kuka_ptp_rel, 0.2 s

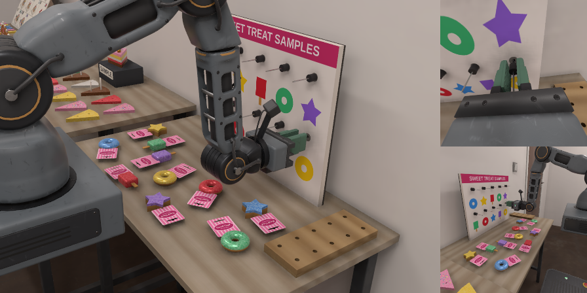R joints 7 60 115 -7 -84 1, 601 -46 150, 100 0 0, 0 -100 0, 15. Torso joints 542. Camera -63 -700 571, 52 73 -43, 82 -57 3

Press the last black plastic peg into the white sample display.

PTP_REL {A1 -0.14, A2 0.22, A3 -1.22, A4 0.13, A5 0.99, A6 0.11}
GRIP(0.0)
